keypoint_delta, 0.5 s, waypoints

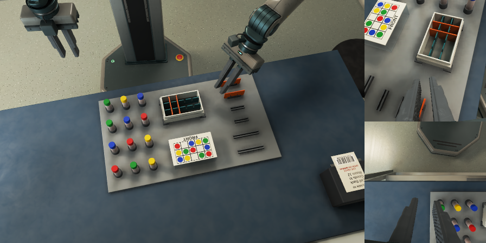R -336 737 570, 0 100 0, 100 0 6, 28. L 128 896 543, -39 87 -30, -62 0 78, 17. Base. Camera 1791, 0 91 42, 100 0 0

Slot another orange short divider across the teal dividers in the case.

R500500500 L563515491493499551465499537 B500500500
